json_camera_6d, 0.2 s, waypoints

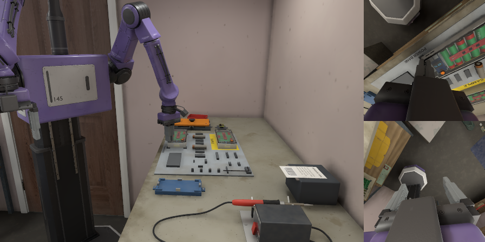R -417 45 623, 1 96 27, -70 20 -69, 94. L -57 79 1152, 0 96 27, 76 -17 63, 5. Base. Camera 439, -1 -96 -27
{"right": {"position": [-0.417, 0.045, 0.623], "rotation": [0.717, 0.185, -0.672, -0.697, 0.198, -0.689], "gripper": 0.094}, "left": {"position": [-0.057, 0.079, 1.152], "rotation": [-0.650, -0.205, 0.731, 0.760, -0.174, 0.627], "gripper": 0.005}, "base": [0.000, 0.000, 0.000]}

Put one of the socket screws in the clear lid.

{"right": {"position": [-0.417, 0.045, 0.623], "rotation": [0.717, 0.185, -0.672, -0.697, 0.197, -0.689], "gripper": 0.094}, "left": {"position": [-0.057, 0.079, 1.152], "rotation": [-0.478, -0.238, 0.845, 0.878, -0.128, 0.461], "gripper": 0.000}, "base": [0.000, 0.000, 0.000]}
